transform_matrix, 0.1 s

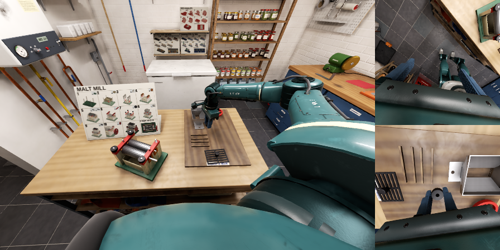R 485 -420 84, 1 -1 -100, 97 -24 1, 27. L 298 271 368, 0 0 -100, 0 -100 0, 110. Base. Head -32 43. Camera 99 -44 565, 62 -39 -68, -53 -85 0
right matrix: 0.239 0.971 0.009 0.485 0.971 -0.239 -0.006 -0.420 -0.004 0.010 -1.000 0.084; gripper: 0.027
left matrix: 1.000 0.002 -0.003 0.298 0.002 -1.000 0.002 0.271 -0.003 -0.002 -1.000 0.368; gripper: 0.110
base: 0.000 0.000 0.000
head: -0.556 0.749

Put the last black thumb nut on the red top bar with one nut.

right matrix: -0.010 1.000 -0.001 0.486 1.000 0.010 -0.005 -0.383 -0.005 -0.001 -1.000 0.110; gripper: 0.000
left matrix: 1.000 0.001 -0.003 0.298 0.001 -1.000 0.001 0.271 -0.003 -0.001 -1.000 0.368
head: -0.553 0.748
